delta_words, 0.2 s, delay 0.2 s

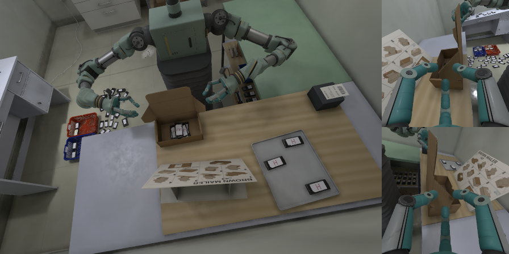R -371 722 444, 94 28 -19, -26 24 -94, 35, tips 0 -26 147, 22 12 146, -22 13 147. L -11 723 489, -87 29 -39, -46 -24 85, 35, tips 0 25 147, 22 -12 146, -22 -12 147. Base. Camera 1785, -12 90 42, 99 13 0

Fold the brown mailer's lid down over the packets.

R left 4 down 20 near 1 tipnear 3 ccw 3 tipright 1 open 1t500500500i501500500m500500500 L right 6 down 20 near 1 tipnear 4 cw 2 tipleft 1 open 1t500500500i500500500m500500500 B500500500
